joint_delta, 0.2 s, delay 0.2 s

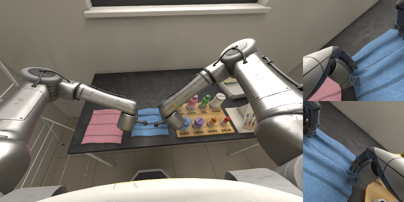R joints 82 35 -116 119 -156 72 -53, 482 -113 27, 3 0 -100, 100 2 3, 21, tips 15 32 134, 25 69 135, 7 69 136, -11 69 132. L joints 72 36 -100 115 -155 78 -67, 492 76 27, 3 0 -100, -100 -1 -3, 21, tips 15 -32 134, 25 -69 135, 7 -69 135, -11 -70 131. Torso joints 800. Base. Head -4 52. Camera 131 -5 691, 61 -4 -79, -7 -100 0

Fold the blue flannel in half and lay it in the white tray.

R498498502502498510505507t499497500i500503500m500503500r500504500 L501498500501500505500508t499504500i500496500m500495500r500497500 B500500500
